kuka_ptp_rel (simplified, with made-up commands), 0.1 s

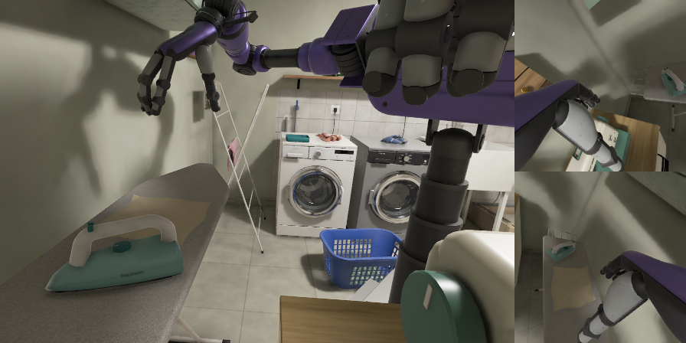R joints 46 87 -24 130 75 -78 43, 604 -548 1066, 0 0 -100, 100 0 0, 168, tips 26 -18 216, 37 182 218, 7 183 219, -22 184 213, -49 181 180. L joints 104 31 -77 113 68 -98 78, 717 111 1149, 0 0 -100, -100 0 0, 168, tips 26 19 216, 37 -182 218, 7 -183 219, -22 -184 213, -49 -181 180. Torso joints 414. Camera 1043 201 1132, -67 -68 -29, -72 69 4

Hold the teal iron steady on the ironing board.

R: PTP_REL {A1 0.02, A2 -0.06, A3 -0.03, A4 -0.04, A5 -0.07, A6 -0.04, A7 0.00}
R: SET_thumb({thumb_x -0.1, thumb_y 0.1, thumb_z 0.0})
R: SET_index({index_x 0.1, index_y -0.1, index_z 0.0})
R: SET_middle({middle_x -0.1, middle_y 0.0, middle_z 0.0})
R: SET_ring({ring_x -0.1, ring_y -0.1, ring_z 0.0})
L: PTP_REL {A1 0.01, A2 -0.03, A3 0.05, A4 -0.10, A5 0.09, A6 0.01, A7 -0.07}
